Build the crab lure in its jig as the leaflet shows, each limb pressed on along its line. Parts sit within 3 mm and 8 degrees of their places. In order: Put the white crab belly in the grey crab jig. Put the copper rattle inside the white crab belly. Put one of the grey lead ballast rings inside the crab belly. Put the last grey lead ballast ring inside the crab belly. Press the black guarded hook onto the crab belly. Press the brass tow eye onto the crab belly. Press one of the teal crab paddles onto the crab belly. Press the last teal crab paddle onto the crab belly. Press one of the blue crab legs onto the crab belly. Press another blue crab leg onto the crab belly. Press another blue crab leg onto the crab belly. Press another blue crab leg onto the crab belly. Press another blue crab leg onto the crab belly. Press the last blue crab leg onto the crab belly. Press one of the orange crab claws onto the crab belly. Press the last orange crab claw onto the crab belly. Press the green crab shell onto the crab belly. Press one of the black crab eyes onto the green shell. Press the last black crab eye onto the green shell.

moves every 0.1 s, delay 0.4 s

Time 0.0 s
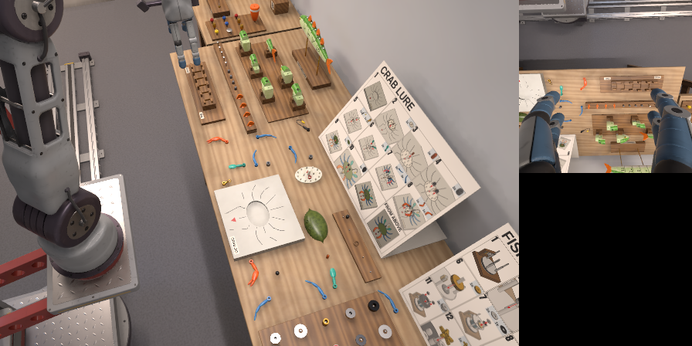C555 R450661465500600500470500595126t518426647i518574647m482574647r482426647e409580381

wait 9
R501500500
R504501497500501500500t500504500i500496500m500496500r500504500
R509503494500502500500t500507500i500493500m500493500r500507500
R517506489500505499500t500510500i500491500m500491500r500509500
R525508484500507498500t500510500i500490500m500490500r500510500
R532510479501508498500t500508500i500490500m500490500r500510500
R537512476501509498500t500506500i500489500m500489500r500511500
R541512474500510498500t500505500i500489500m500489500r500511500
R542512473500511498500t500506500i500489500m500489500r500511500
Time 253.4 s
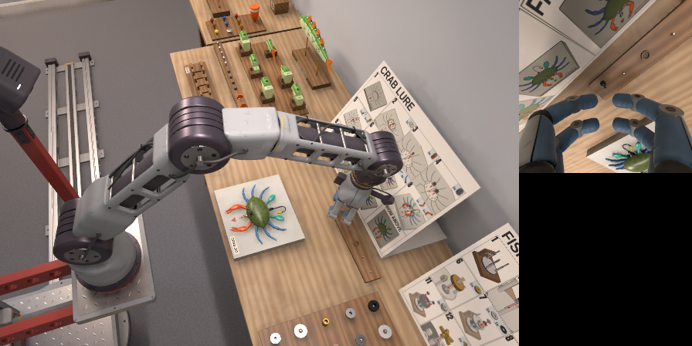C555 R554723376485599507456499410018t518483631i518517631m482517630r482483630e473633361

hold
R500501500
R500503500
R500505500
R500506500
R500506500
R500506500
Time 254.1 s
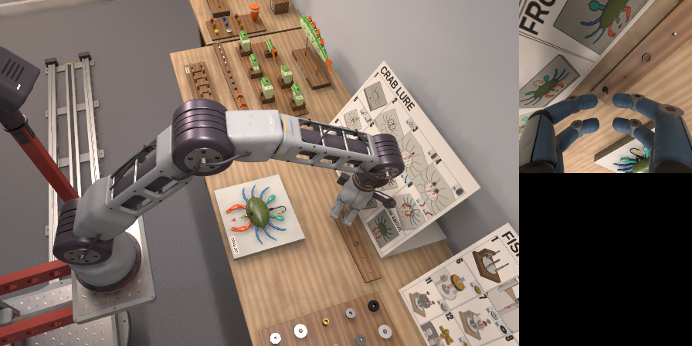C555 R555724376486599507454500411018t518483631i518517631m482517630r482483630e474634361

R500506499
R500506499
R500506499
R500506500
R500506500
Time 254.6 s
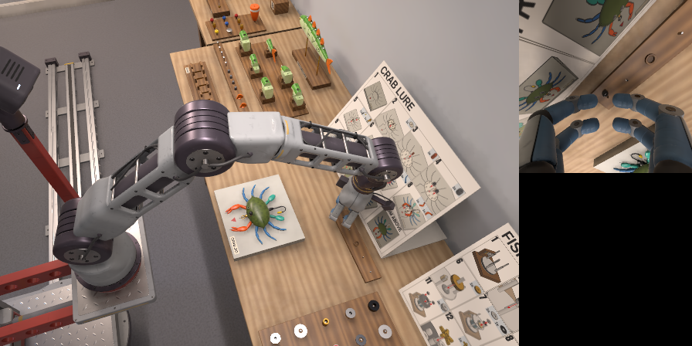C555 R555727376486599507454500411018t518483631i518517631m482517630r482483630e475635361

R500506500
R500506500
R500505500
R500505501
R500504501
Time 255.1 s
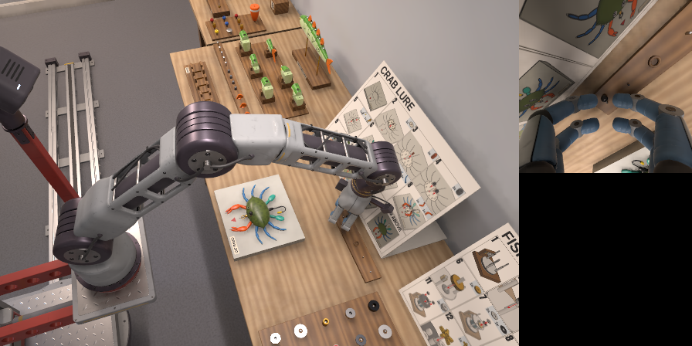C555 R555730376486599507454500411018t518483631i518517631m482517630r482483630e475635361

R500500500
hold
hold
hold
hold
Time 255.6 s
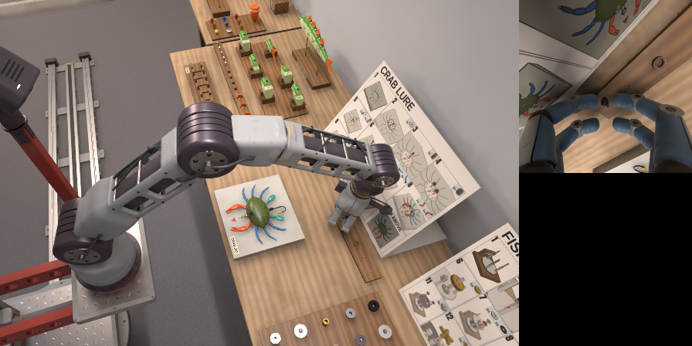C555 R555732376486599507454500411017t518484630i518517630m482517630r482483630e476636361

hold
R500497500
R500495500
R500495500
R500498500500499500500
hold
Rt500505500i500496500m500497500r500503500
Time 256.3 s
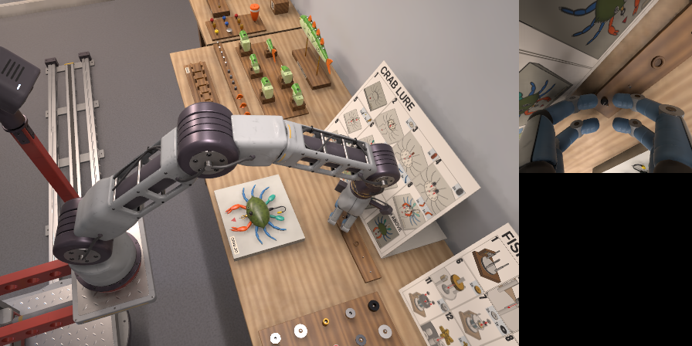C555 R555731376486599507454500411018t518483631i518517631m482517630r482483630e475635361

Rt500506500i500495500m500495500r500505500
Ri500495500
Rt500504500i500495500m500495500r500505500
Rt500503500i500495500m500495500r500505500
Rt500503500i500495500m500495500r500505500
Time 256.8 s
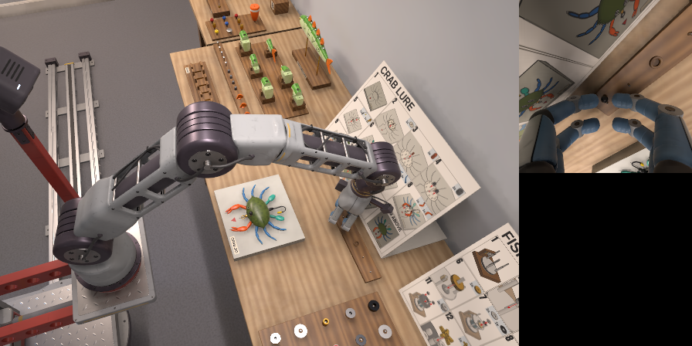C555 R555730376486599507455500411011t518487631i518514631m482515630r482486630e475635361

Rt500498499i500500499m500495500r500505500
Rt500498499m500495500r500504500
Rt500502498i500496497m500498498r500502498
Rt500505498i500493497m500497497r500504497
R500498500m500497497
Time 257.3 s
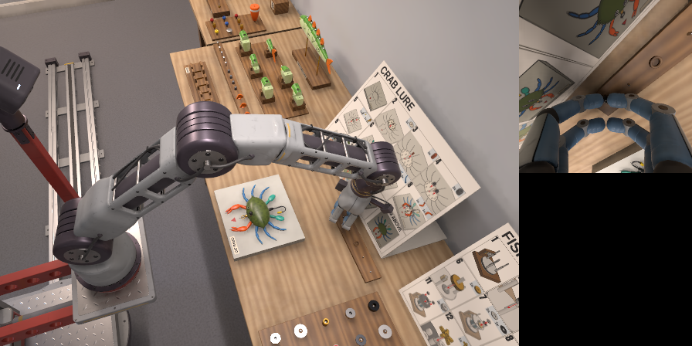C555 R555730376486599507455500411005t518490631i518510632m482508630r482493631e475635361

R500493500
R500487500
R500481500
R500483500
R500490500
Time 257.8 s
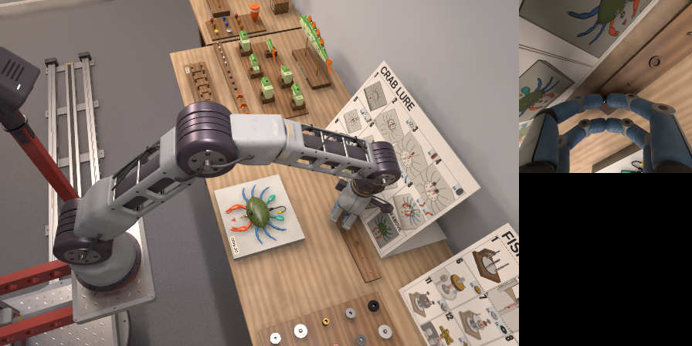C555 R555729376486599507455500411005t518490631i518510631m482506630r482494630e475635361

hold
hold
R496497500500502500500
R491493501500504500500
R481488502501506500500
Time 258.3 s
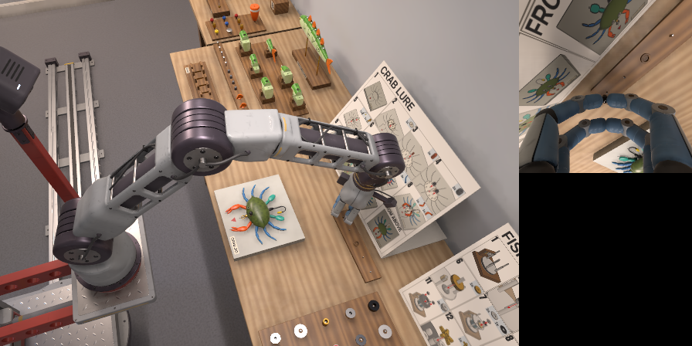C555 R555723376486599507455500411004t518490631i518510631m482506630r482494630e474633361

R473485503500509500500
R461484503500514500500
R451487504500517500500
R443491505500520501500
R439495506500522501500
R437499506500523501500
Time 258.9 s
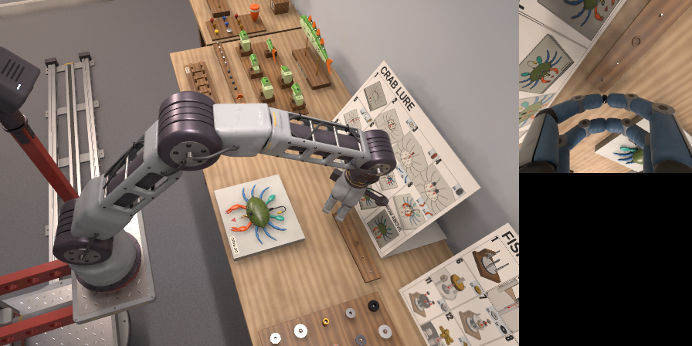C555 R547718377487599509445500416004t518490631i518510631m482506630r482494630e463624360

R436500505500522500500
R440502505500521501500
R444503504500520501500
R454505503500517501500
R464505503500513500500
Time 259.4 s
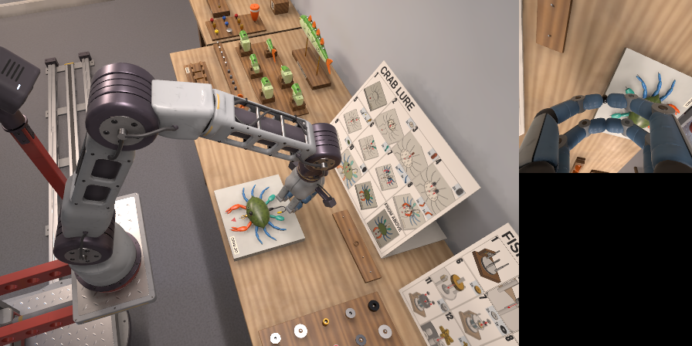C555 R518715380491599513419500441004t518490631i518510631m482506630r482494630e437609358

R477506502500508500500
R486504501500505501500
R494503500
hold
hold
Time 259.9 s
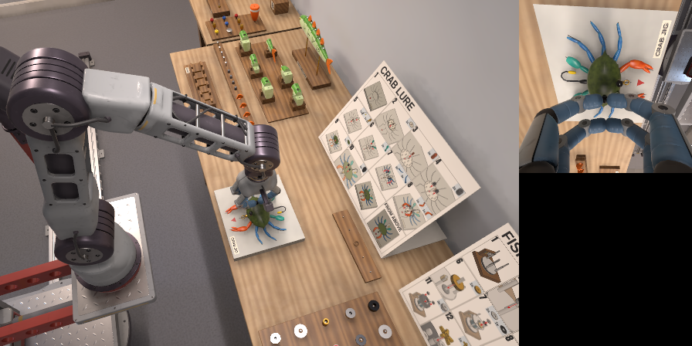C555 R494717381495599515406501467004t518490631i518510631m482506630r482494630e418603356

hold
hold
R499500499
R499501498
R499502498500499499500
R500503499
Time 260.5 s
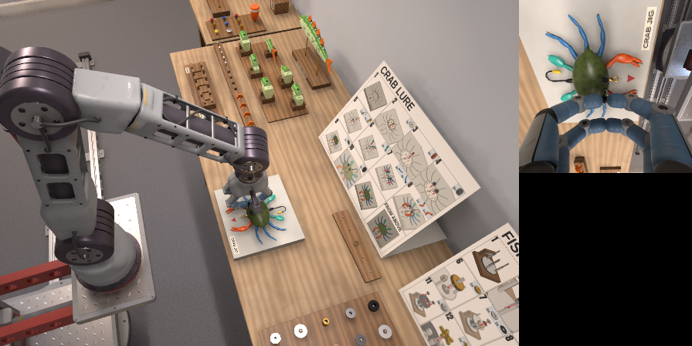C555 R492718382495599515405500470004t518490631i518510631m482506630r482494630e418603356

R500503500
R501503500
R500503500
R500503500
R500504500
